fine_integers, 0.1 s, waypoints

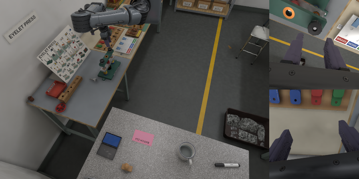R 516 -138 935, 0 0 -100, 0 100 0, 94. L 293 163 1045, -12 0 -99, 1 -100 0, 43. Base. Camera -63 1172 1919, 9 -55 -83, -99 -12 -4
51635,-13804,93499,0,31415,1,9400,29263,16261,104528,31331,149,-1868,4308,0,0,0

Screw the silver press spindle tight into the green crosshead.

51651,-13814,93568,3,31415,-1,9400,29212,16176,105404,30908,3604,-2477,4308,15,21,-2
